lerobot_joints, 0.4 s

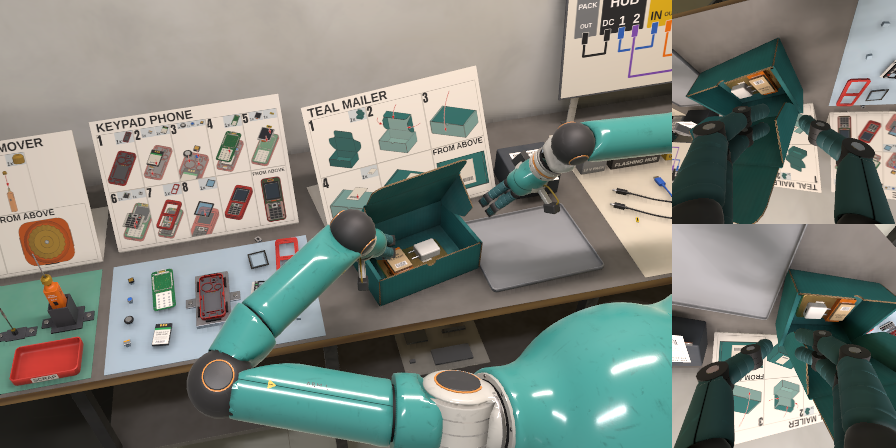R joints 114 74 -64 125 83 -75 -23, 509 -106 167, 46 26 -85, -28 95 14, 24, tips 0 -21 145, 12 20 146, -12 20 146. L joints 90 90 -40 132 -95 70 135, 497 188 174, 52 -30 -80, 44 90 -5, 32, tips 0 25 146, 12 -24 146, -12 -24 146. Torso joints 382. Base. Camera -320 522 1096, 68 -23 -69, -38 -92 -6
{"right_j1.pos": 113.7, "right_j2.pos": 74.0, "right_j3.pos": -63.8, "right_j4.pos": 125.3, "right_j5.pos": 82.6, "right_j6.pos": -74.9, "right_j7.pos": -22.6, "right_grip.pos": 19, "right_thumb_x.pos": 0.0, "right_thumb_y.pos": -21.3, "right_thumb_z.pos": 145.1, "right_index_x.pos": 11.5, "right_index_y.pos": 20.0, "right_index_z.pos": 146.1, "right_middle_x.pos": -11.5, "right_middle_y.pos": 19.8, "right_middle_z.pos": 146.0, "left_j1.pos": 90.2, "left_j2.pos": 89.7, "left_j3.pos": -40.4, "left_j4.pos": 131.6, "left_j5.pos": -95.1, "left_j6.pos": 70.3, "left_j7.pos": 135.0, "left_grip.pos": 26, "left_thumb_x.pos": 0.0, "left_thumb_y.pos": 25.2, "left_thumb_z.pos": 145.7, "left_index_x.pos": 11.5, "left_index_y.pos": -24.1, "left_index_z.pos": 146.4, "left_middle_x.pos": -11.5, "left_middle_y.pos": -24.0, "left_middle_z.pos": 146.5, "t1.pos": 381.6, "forward.pos": 0.0, "left.pos": 0.0, "turn_left.pos": 0.0}

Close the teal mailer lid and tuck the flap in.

{"right_j1.pos": 104.4, "right_j2.pos": 80.5, "right_j3.pos": -59.8, "right_j4.pos": 111.0, "right_j5.pos": 102.3, "right_j6.pos": -64.3, "right_j7.pos": -43.4, "right_grip.pos": 19, "right_thumb_x.pos": 0.0, "right_thumb_y.pos": -21.4, "right_thumb_z.pos": 145.1, "right_index_x.pos": 11.5, "right_index_y.pos": 20.2, "right_index_z.pos": 146.1, "right_middle_x.pos": -11.5, "right_middle_y.pos": 19.3, "right_middle_z.pos": 145.9, "left_j1.pos": 82.5, "left_j2.pos": 104.7, "left_j3.pos": -34.4, "left_j4.pos": 126.8, "left_j5.pos": -76.6, "left_j6.pos": 54.9, "left_j7.pos": 101.7, "left_grip.pos": 26, "left_thumb_x.pos": 0.0, "left_thumb_y.pos": 25.5, "left_thumb_z.pos": 145.7, "left_index_x.pos": 11.5, "left_index_y.pos": -24.4, "left_index_z.pos": 147.0, "left_middle_x.pos": -11.5, "left_middle_y.pos": -23.9, "left_middle_z.pos": 146.7, "t1.pos": 381.7, "forward.pos": 0.0, "left.pos": 0.0, "turn_left.pos": 0.0}
